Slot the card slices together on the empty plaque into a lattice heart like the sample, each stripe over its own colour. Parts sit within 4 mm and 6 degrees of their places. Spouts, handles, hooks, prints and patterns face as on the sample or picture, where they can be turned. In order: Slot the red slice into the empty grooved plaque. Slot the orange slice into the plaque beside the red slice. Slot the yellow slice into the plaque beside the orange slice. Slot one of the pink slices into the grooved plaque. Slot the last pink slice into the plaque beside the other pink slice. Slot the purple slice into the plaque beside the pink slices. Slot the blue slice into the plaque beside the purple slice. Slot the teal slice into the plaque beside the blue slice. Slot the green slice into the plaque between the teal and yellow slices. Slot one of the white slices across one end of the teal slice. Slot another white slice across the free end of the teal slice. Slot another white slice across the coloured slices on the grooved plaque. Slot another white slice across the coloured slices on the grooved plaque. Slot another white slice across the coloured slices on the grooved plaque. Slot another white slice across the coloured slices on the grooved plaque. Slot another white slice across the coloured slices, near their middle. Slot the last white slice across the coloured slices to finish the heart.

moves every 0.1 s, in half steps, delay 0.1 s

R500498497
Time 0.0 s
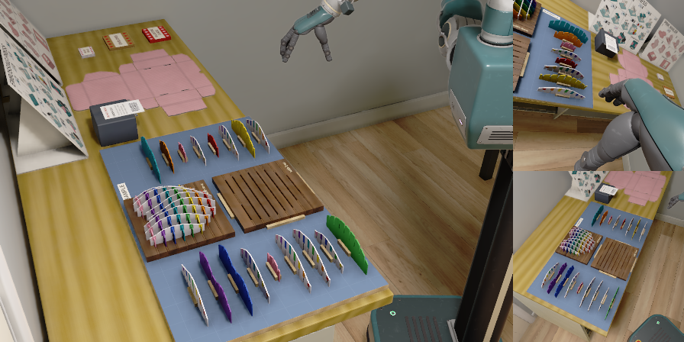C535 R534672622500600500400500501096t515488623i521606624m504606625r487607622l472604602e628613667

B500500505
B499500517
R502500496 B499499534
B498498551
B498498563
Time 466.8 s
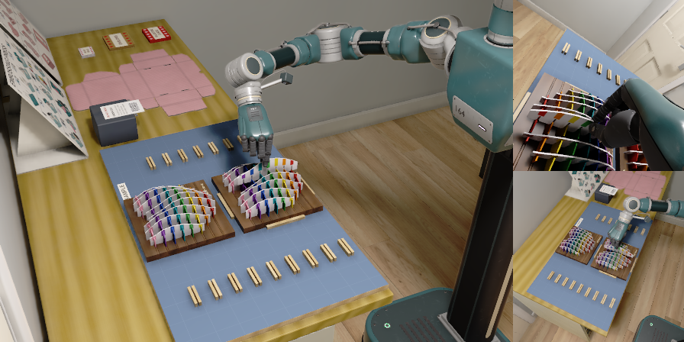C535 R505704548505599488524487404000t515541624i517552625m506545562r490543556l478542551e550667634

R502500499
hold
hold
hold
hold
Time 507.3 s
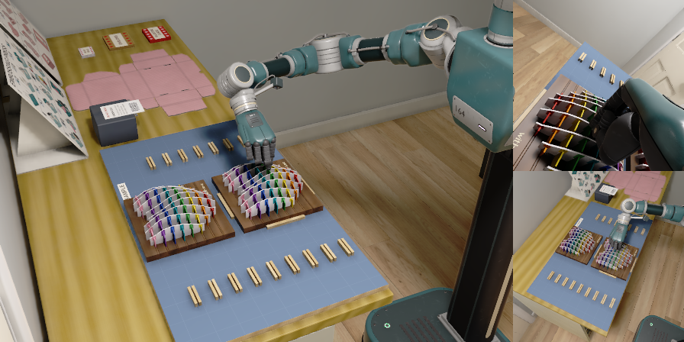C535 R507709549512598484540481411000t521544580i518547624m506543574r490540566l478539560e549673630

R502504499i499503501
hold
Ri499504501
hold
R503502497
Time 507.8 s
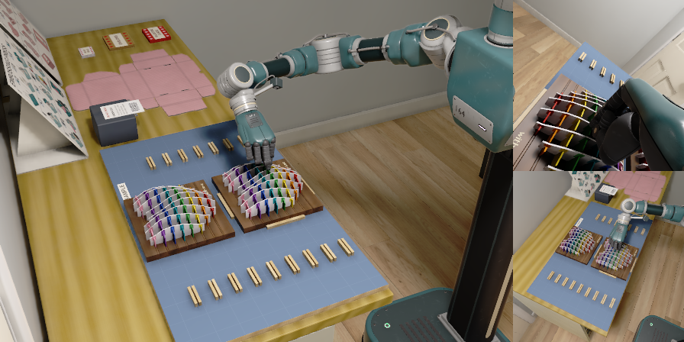C535 R507709549512598485540481411000t521544580i517547624m506543574r490540566l478539560e549673630

R503492497i499505501e496490501
R504482499
R505478496
R508482491i499503501
R512490480i500502501
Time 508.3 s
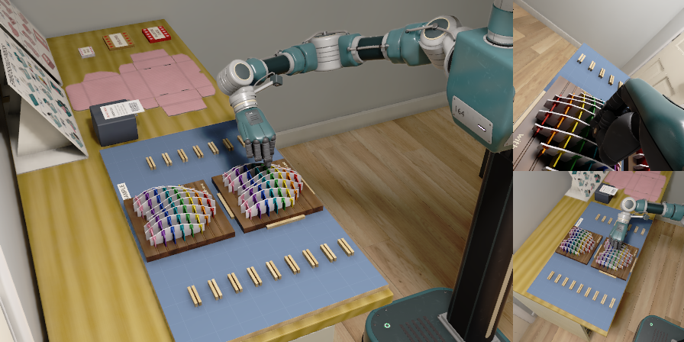C535 R507707549512598485540481410000t521544580i517548624m506543574r490540566l478539560e549671630

R513496472i500501500
R513504474i500499500
R507508484
Ri500499500
hold
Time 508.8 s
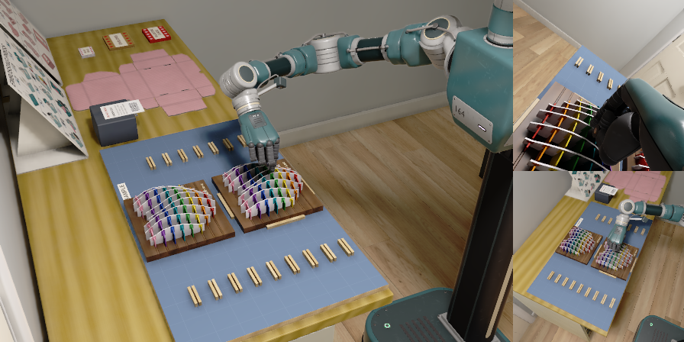C535 R509707544512598485540481411000t521544580i517549625m506543574r490540566l478539560e548672628

hold
hold
R503500500
R503502500
R503504497
R503504497
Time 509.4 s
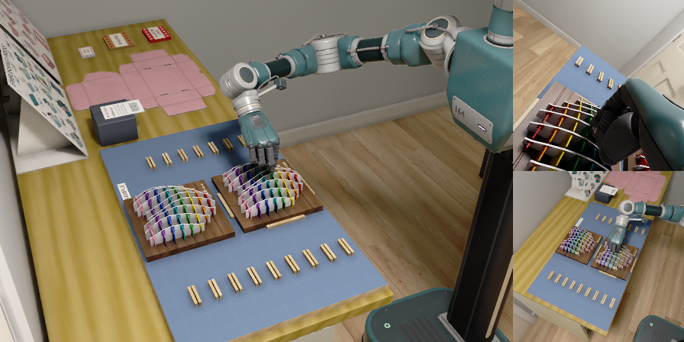C535 R509707544512598485540481411000t521544580i517548625m506543574r490540566l478539560e548673628

R503504497
R502502499
R503502500
R503502500
R504502499
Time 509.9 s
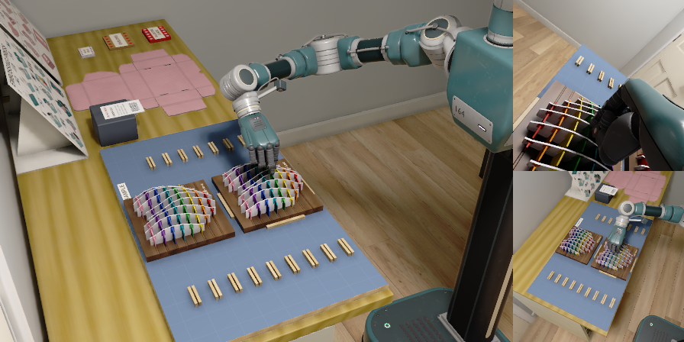C535 R509708544512598485540481411000t521544580i517548625m506543574r490540566l478539560e548673628

R504504499
hold
R502504499
R502506499i500501500
R502506499
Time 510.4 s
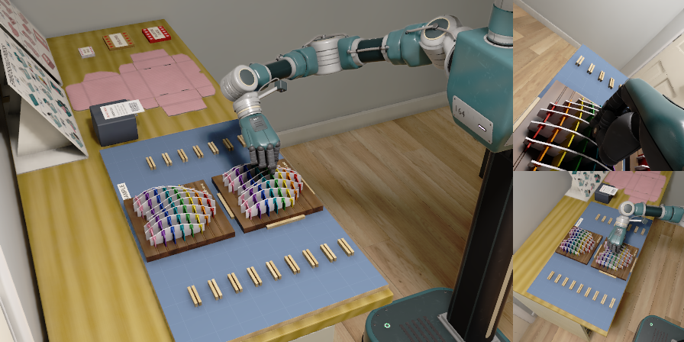C535 R509708544512598484540481411000t521544580i517547624m506543574r490540566l478539560e548673628

R502508499
hold
R503506500
hold
hold
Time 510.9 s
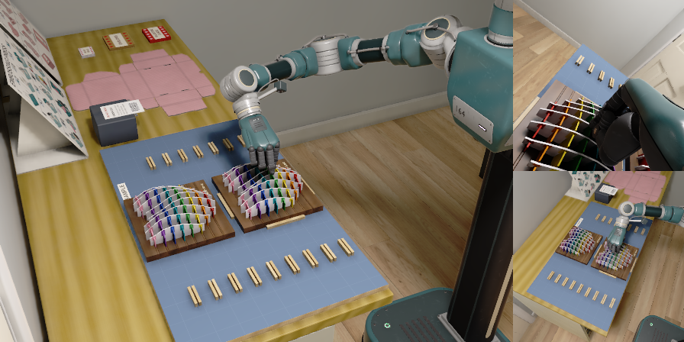C535 R509709544512598484540481411000t521544580i518545624m506543574r490540566l478539560e548673628

R504494502i499504501
R505482503
R509482505i499504501
R515488506i499503501
R525498508i500502501
R530502512
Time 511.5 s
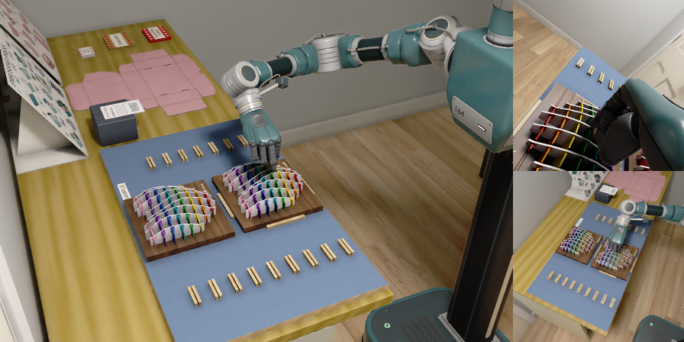C535 R511706545512598485540481411000t521544580i517547624m506543574r490540566l478539560e549672630

R534504511
R533508512
R528512509
R517514505
R508510501
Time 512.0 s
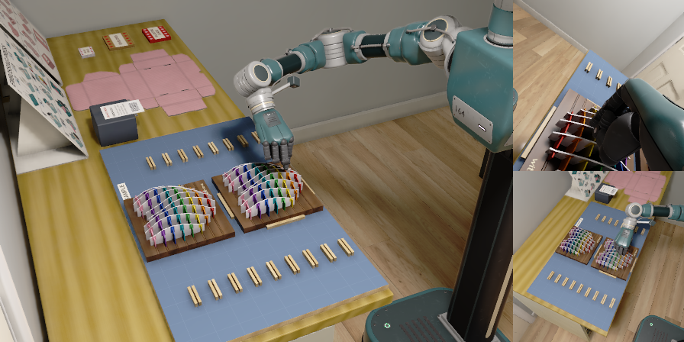C535 R518708548512598485540481410000t521544580i517548625m506543574r490540566l478539560e554671636

hold
hold
hold
R503500500
R503504500
hold
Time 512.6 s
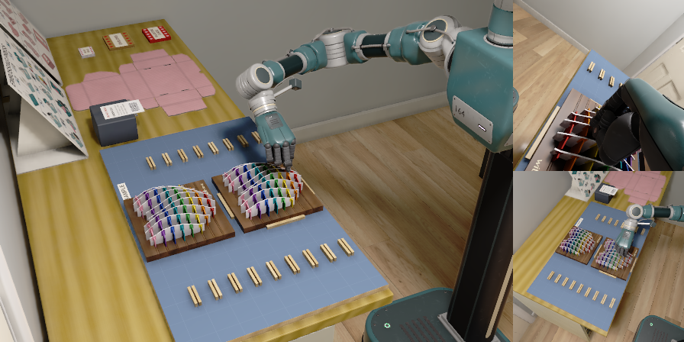C535 R519710549512598485540481411000t521544580i517548625m506543574r490540566l478539560e554671636

R502504499
hold
R502502499
R503502500
R503504500
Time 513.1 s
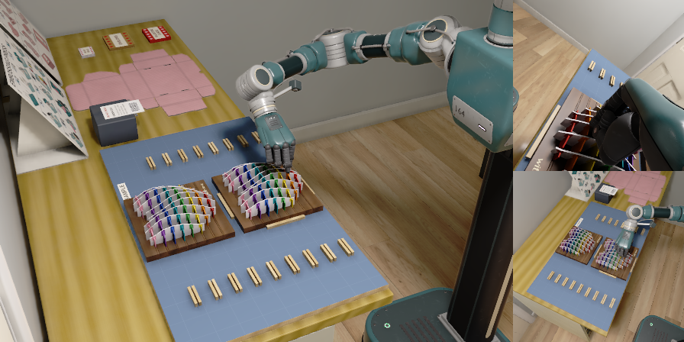C535 R519711549512598485540481411000t521544580i518548625m506543574r490540566l478539560e554672636

R504504499
R504504499i499500500
hold
R503504497
R500506497
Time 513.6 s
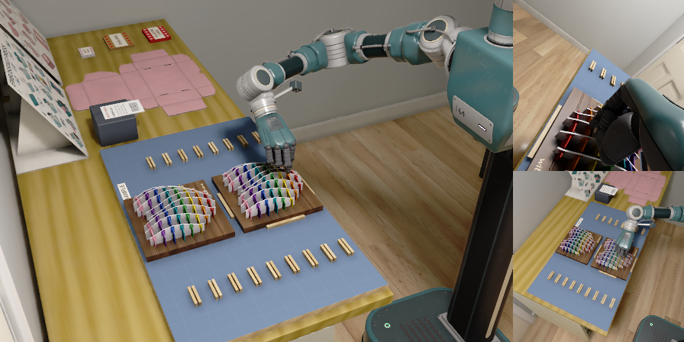C535 R519711549512598485540481411000t521544580i517547624m506543574r490540566l478539560e555672636

hold
Ri499503501
R502508499
Ri499504501
R502500499
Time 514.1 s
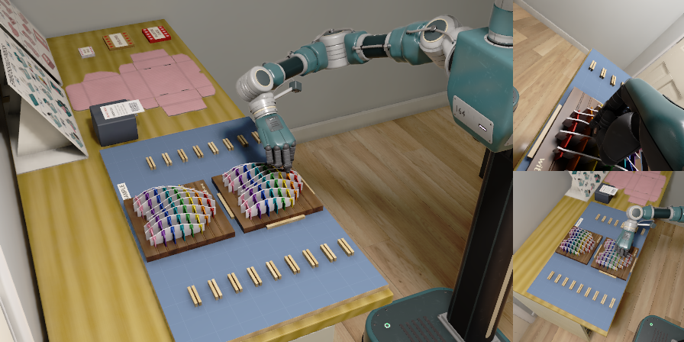C535 R519711549512598484540481411000t521544580i518545624m506543574r490540566l478539560e555672636

R500500497i499505502
hold
Ri499505502
hold
Ri499504501
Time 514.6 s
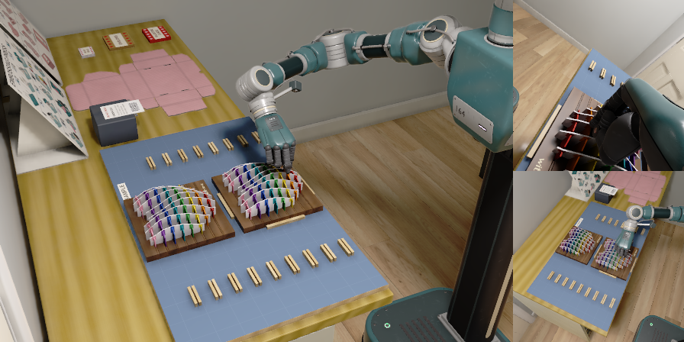C535 R519711549512598485540481411000t521544580i517548625m506543574r490540566l478539560e554672636

hold
hold
R502498496i499505502
R500490497
R499486496500500500500
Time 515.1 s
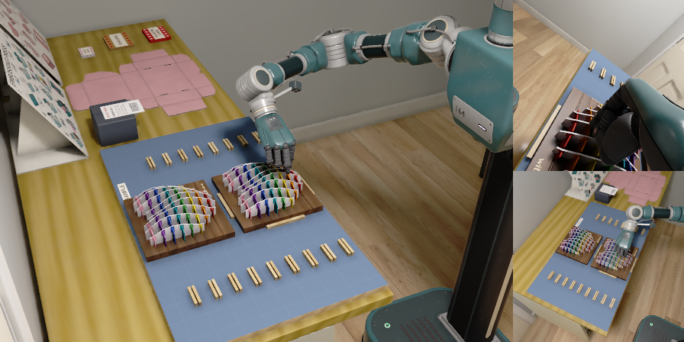C535 R519711549512598485540481411000t521544580i517549625m506543574r490540566l478539560e554672636

R497484497
R488484492i500498499
R476486486i501496499
R477496485
R488504492i500497499
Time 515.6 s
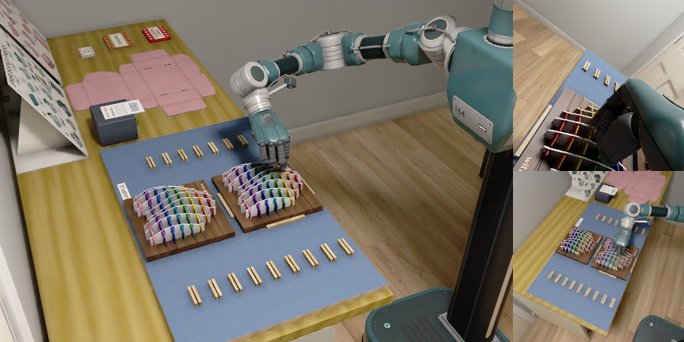C535 R515707547512598485540481411000t521544580i517549625m506543574r490540566l478539560e552672633

R497506497i500499500
R502504499500500500500
hold
hold
hold
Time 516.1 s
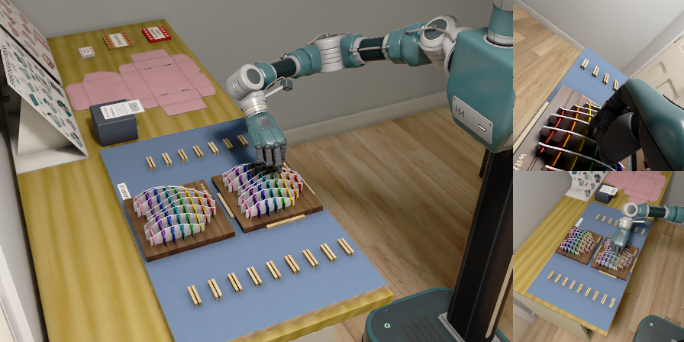C535 R514709546513598485540481411000t521544580i517547624m506543574r490540566l478539560e551673631

R504498499
R506500498
hold
R503502497
R502502499
hold
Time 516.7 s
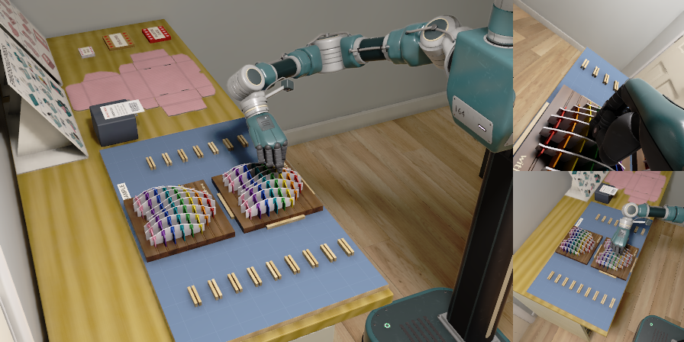C535 R514709546513598485540481411000t521544580i517547624m506543574r490540566l478539560e551673631

R502502499
R503504500i499502501
R503504500
R503506500
hold
